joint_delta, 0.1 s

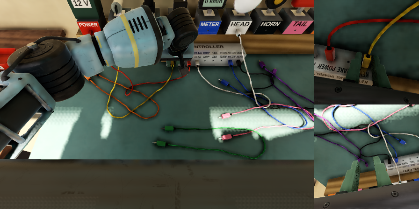R joints 132 85 -86 124 89 -89 39, 438 -409 200, 31 0 -95, 0 100 0, 27. L joints 107 -2 -85 65 57 -81 68, 621 -60 37, 37 0 -93, 0 100 0, 20. Torso joints 376. Base. Head 0 60. Camera 192 0 460, 50 0 -87, 0 -100 0

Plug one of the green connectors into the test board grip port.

R495492498514499504497500 L518510494528519488516500 T501 B500500500
